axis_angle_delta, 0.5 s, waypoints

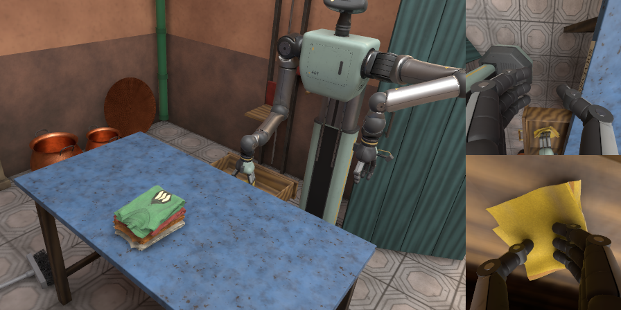R 432 -196 702, 4 -4 -100, -34 94 -5, 26, tips 0 -23 145, 23 21 147, 0 21 146, -23 21 147. L 379 329 963, -1 1 -100, 100 -2 -1, 36, tips 0 28 145, 23 -26 146, 0 -26 147, -23 -26 146. Base. Camera 1685 686 1716, -70 -53 -48, -63 77 6

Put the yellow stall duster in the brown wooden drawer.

right position: 0.1 0.7 2.4; rotation: -0.05 -0.11 -0.99 3.3; gripper: 3.7; thumb: 0.0 -0.5 0.0; index: 0.0 0.6 0.0; middle: 0.0 0.6 0.0; ring: 0.0 0.5 0.0
left position: 0.0 0.0 0.0; rotation: 0.85 -0.53 -0.01 0.1; gripper: 3.6; thumb: 0.0 0.0 0.0; index: 0.0 0.0 0.0; middle: 0.0 0.0 0.0; ring: 0.0 0.0 0.0
base: 0.0 0.0 0.0
